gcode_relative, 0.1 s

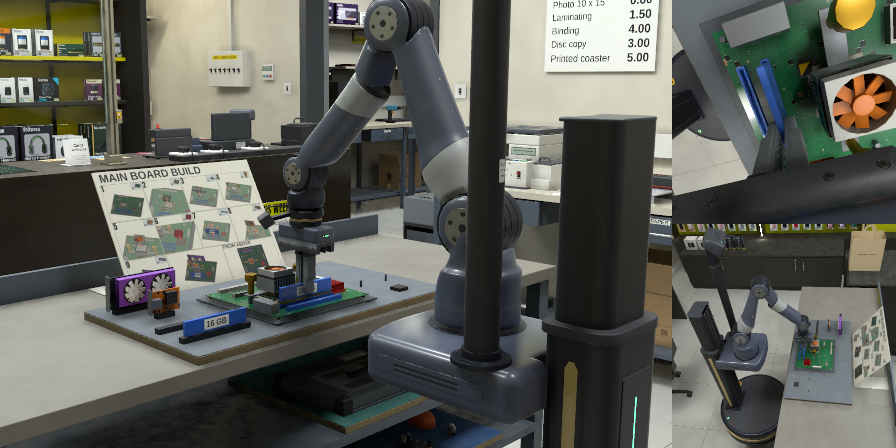R 428 56 66, 0 0 -100, 100 1 0, 6. Base. Camera -766 1138 469, 71 -69 -17, -70 -72 0

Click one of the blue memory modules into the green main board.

G91 G1 X-0.1 Y0.0 Z-2.6 A0.0 B0.0 C0.0 S0.0
